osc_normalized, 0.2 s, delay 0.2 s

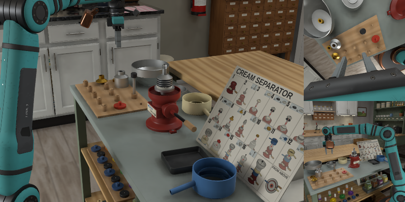R 507 560 254, 0 0 -100, -7 -100 0, 46. Base. Camera 255 -1056 646, 22 90 -38, 97 -24 0

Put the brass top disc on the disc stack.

[-0.086, 0.229, -0.166, 0.000, 0.000, 0.000, 0.16, 0.000, 0.000, 0.000]
